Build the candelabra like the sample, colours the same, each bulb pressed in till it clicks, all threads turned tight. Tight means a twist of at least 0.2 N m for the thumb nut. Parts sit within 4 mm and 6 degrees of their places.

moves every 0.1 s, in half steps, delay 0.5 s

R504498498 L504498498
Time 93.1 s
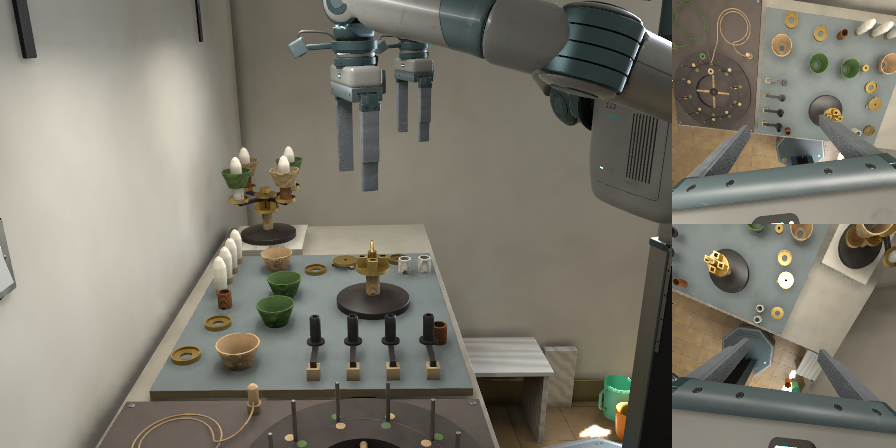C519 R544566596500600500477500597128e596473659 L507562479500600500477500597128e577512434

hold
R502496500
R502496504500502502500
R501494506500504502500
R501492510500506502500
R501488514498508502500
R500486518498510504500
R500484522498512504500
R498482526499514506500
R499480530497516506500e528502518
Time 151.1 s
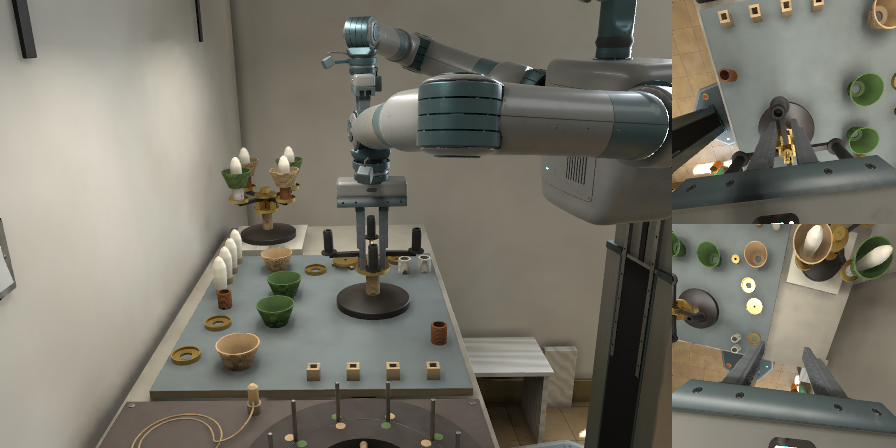C519 R516574613500600500495500600076e561522684 L515615516500600500400500505026e539531435

R471626422498492502500e429536446 L498398434500544500511
R471626422498492502500e428536440 L497420426500548500500
R471628424498492502500 L497444424500550500500
R471628426498492502500 L497460424500552500500
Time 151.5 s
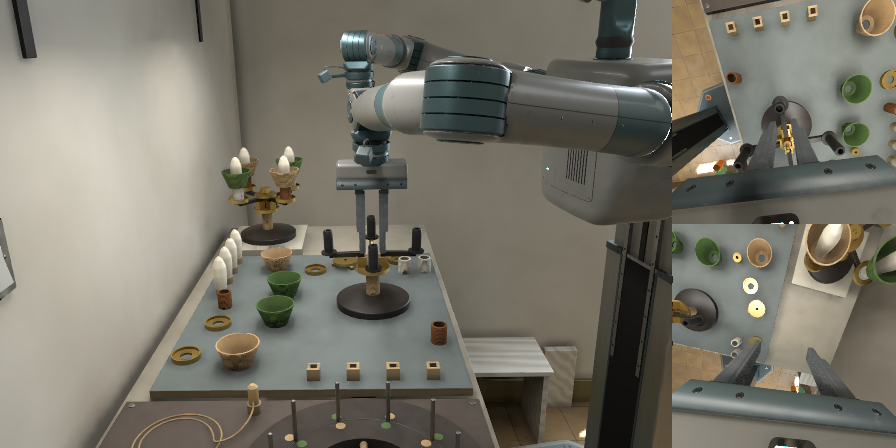C519 R513587606501600500493500600084e552525678 L515602514500600500400500508044e542522433

R472624432 L497470424500552500500e533502447
R477616440500494502500 L497476424500552500500
R482596455 L499478422498550500500
R491572471 L499480422498550500500
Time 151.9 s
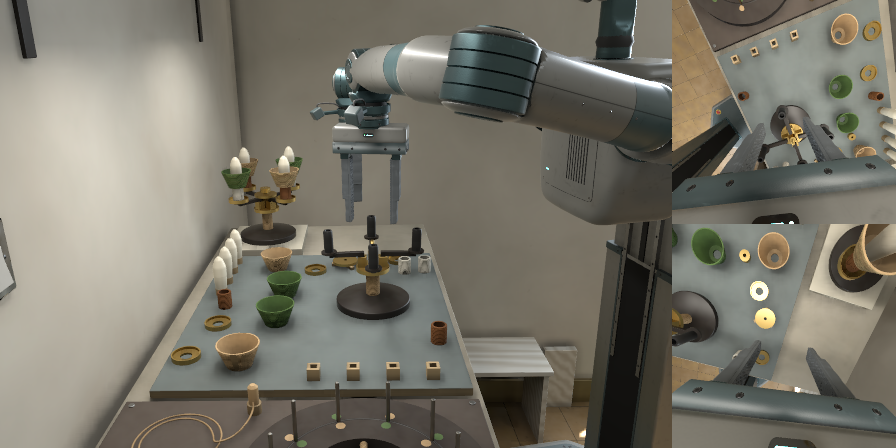C519 R509604596501600500489500599084e544529672 L514587506500600500404500527070e546517426

R497542484498498500500 L497480424498552500500
L497480424498552500500
L497480424500552500500
L497482424500550500500
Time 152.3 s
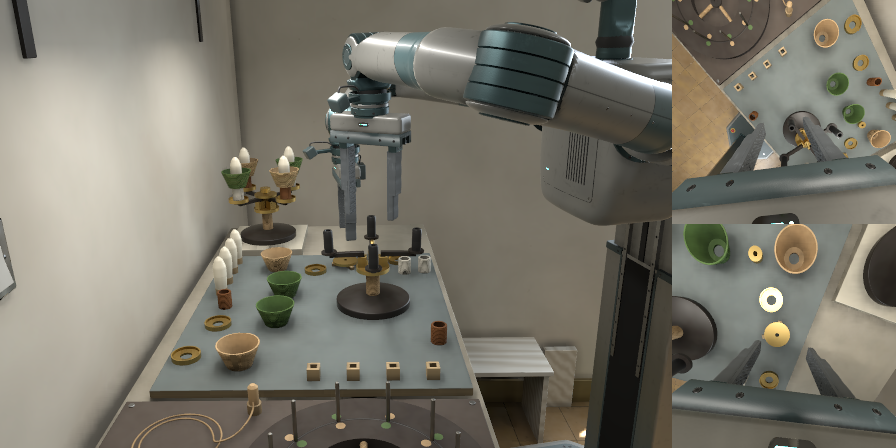C519 R503626584500600500485500599084e532539660 L513581492500600501417500556070e554518415

L497482422500550500500
L497482422498552500500e533506465
L497480424498552500500
L497480424498552500500
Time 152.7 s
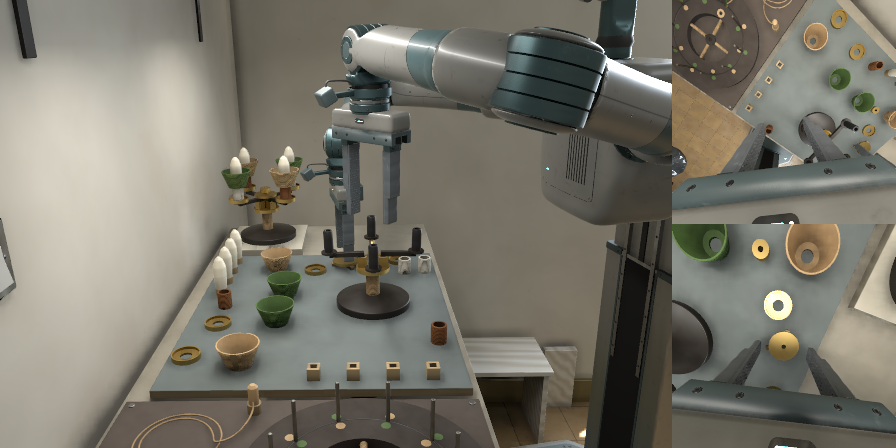C519 R502633581501600500484500599084e530542658 L512579482500600500433500574070e558519410

R502498500 L497480426500552500500
L497482426500552500500
L497486424500550500500
L497488424500550500500
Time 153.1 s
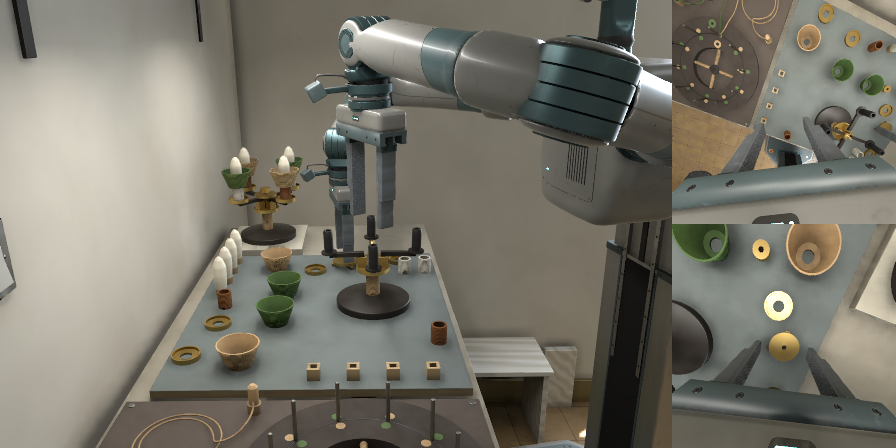C519 R502634581500600500484500599084e530542658 L512576470500600501456500590070e563521403

L498492428498548500500
L496496434498546502500
L497506448498536502500
L499512462500526500500
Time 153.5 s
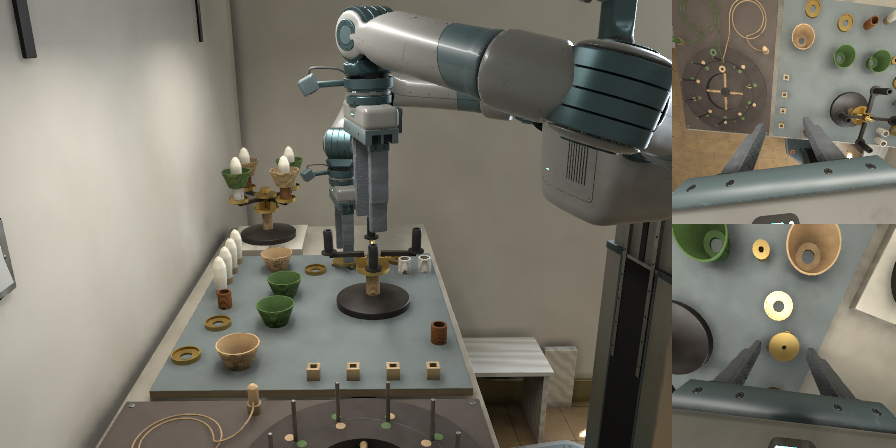C519 R502633581500600500484500599084e530543658 L511573457500600500487500599070e570523396

L502512478500514500500
hold
hold
hold
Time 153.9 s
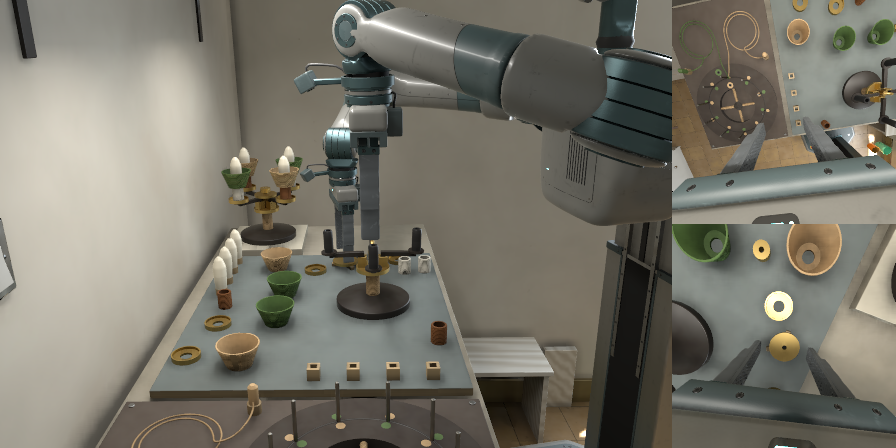C519 R502634581500600500484500599084e530543658 L510572445500600500513500599070e574525392

L502498502
hold
hold
hold
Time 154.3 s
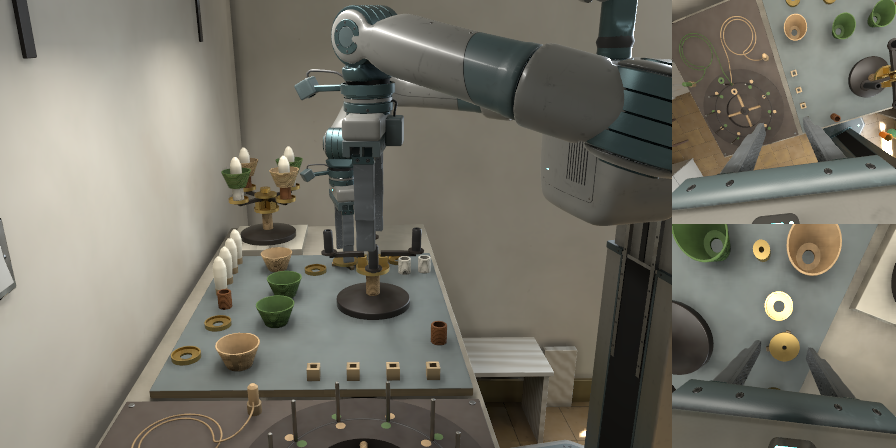C519 R502634581500600500484500599084e530543658 L510574442500600500521500598070e576526391

L502498502
R502498502 L502498504
hold
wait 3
R502512502
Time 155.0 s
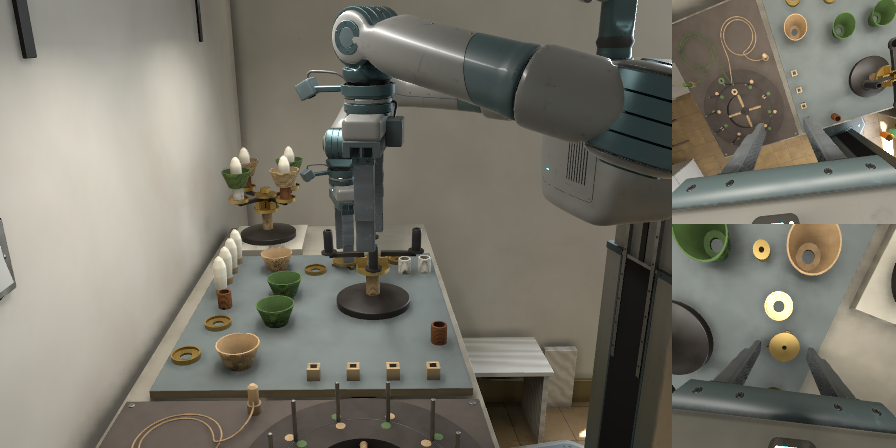C519 R502634581500600500484500599084e530543658 L510574442500600500521500598070e576526391

R504522502
R504528502
R502524500
R502516500
hold
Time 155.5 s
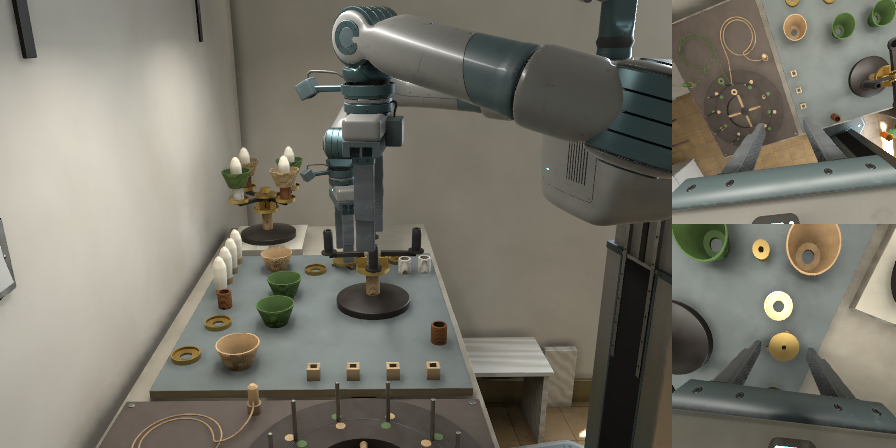C519 R502634581500600500484500599084e530543658 L510574442500600500521500598070e575526391

hold
R502500500500500502460
R502498500500500502460
R502498500500500500460
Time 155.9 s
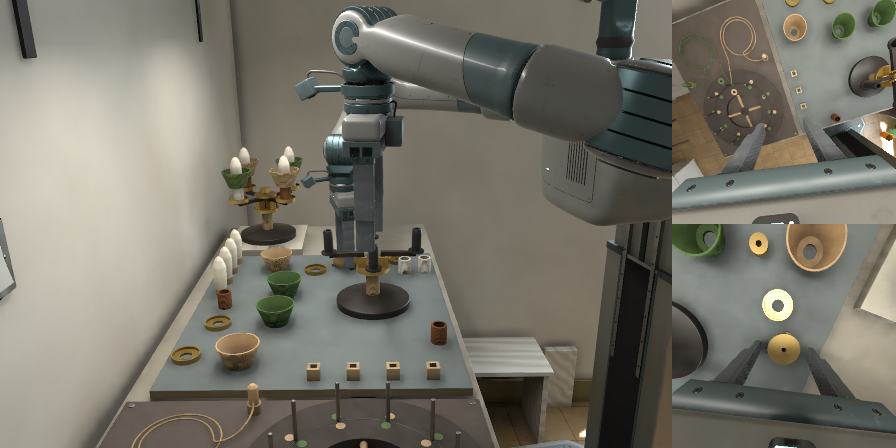C519 R502638581501600500484500599084e530545658 L510574442500600500521500598070e575526391

R502500502500500500490
R502494502500500500490e498492496
R502474502500500500490
R502446500
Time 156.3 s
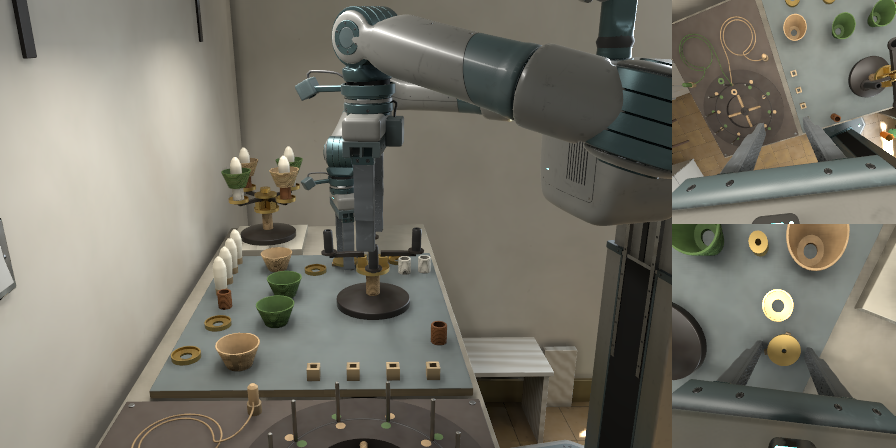C519 R502638581500600500484500599063e530545658 L510574442500600500521500598070e575526391

R504408496
R505378491500498500500
R507360483500496500500e504430496
R508354475502492500500e499426486
R512358457502488500500e489424467
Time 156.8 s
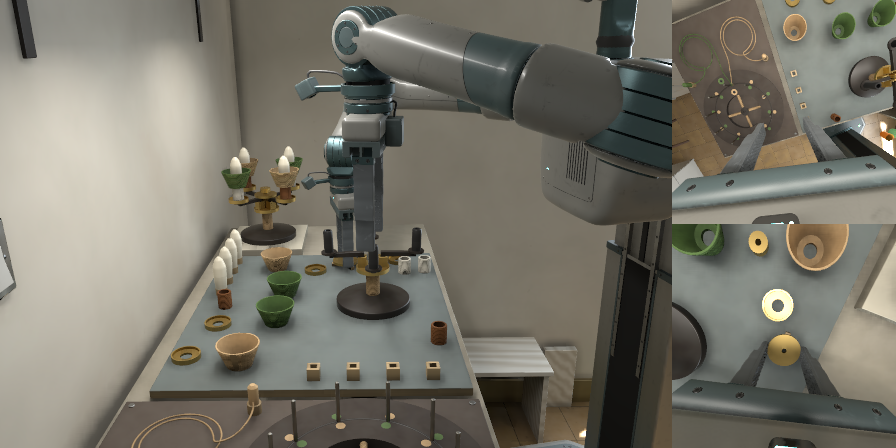C519 R502638581500600500484500599058e530544658 L509574442500600500521500598070e575526391

R517368438502482500500e479428450
R524392411500476500500e467436429
R530420391500470498500e458446407
R535448372500464498500
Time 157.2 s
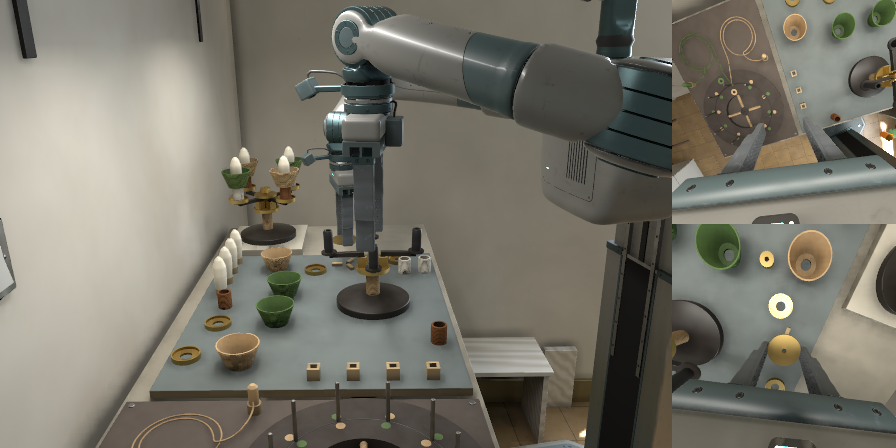C519 R503619580500600500483500599058e531533658 L510574442500600500521500598070e575526391

R536470362500460500500
R537484356500460500500
R537494356498460500500e452494366
R538502362498462500500e460498369
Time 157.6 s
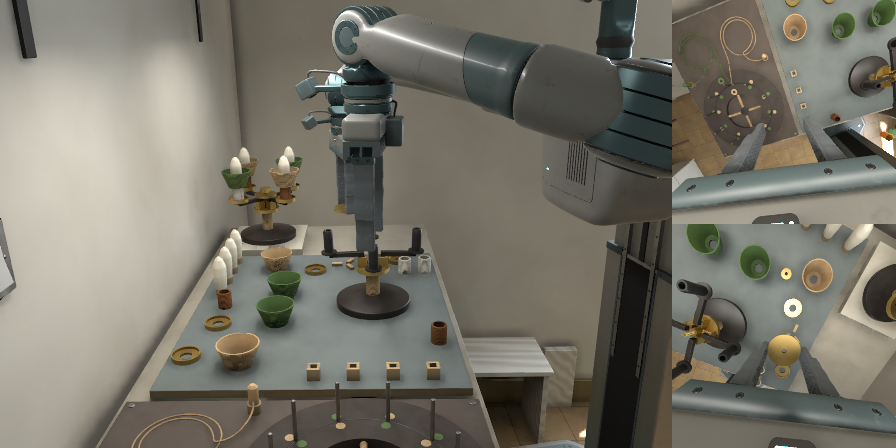C519 R504601572500600500475500597058e529525653 L510574442500600500521500598070e575526391

R533512377498466500500e467506378 Le496494504
R526532409498474500500e475518406
R517546442498484500500
R510550473498492500500
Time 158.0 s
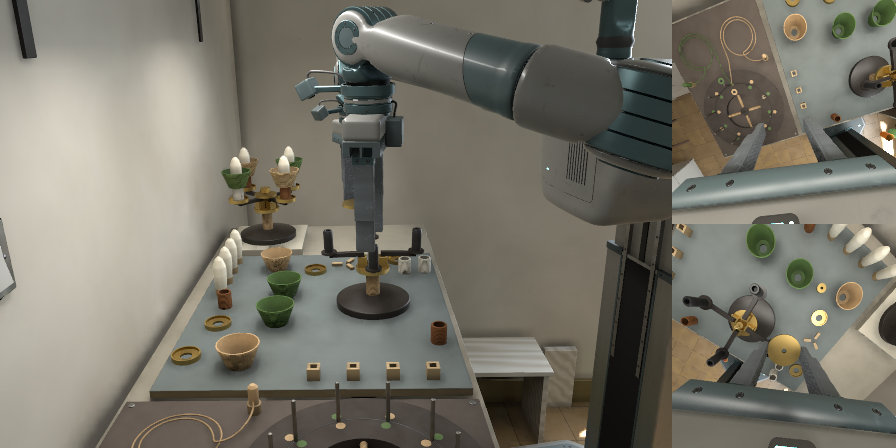C519 R510594551500600501456499590058e521519634 L510574442500600500521500598070e575526391

R505542491
R504526500
hold
hold
